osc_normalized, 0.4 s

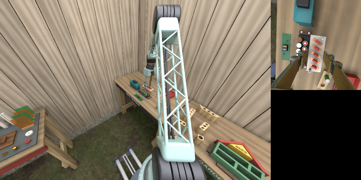R 689 -534 96, -1 2 -100, 0 -100 -2, 57. Base. Camera 49 157 740, 63 -48 -60, -61 -79 0

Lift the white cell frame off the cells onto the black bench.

[0.038, -0.290, -0.211, 0.000, 0.000, 0.000, 0.46, 0.000, 0.000, 0.000]
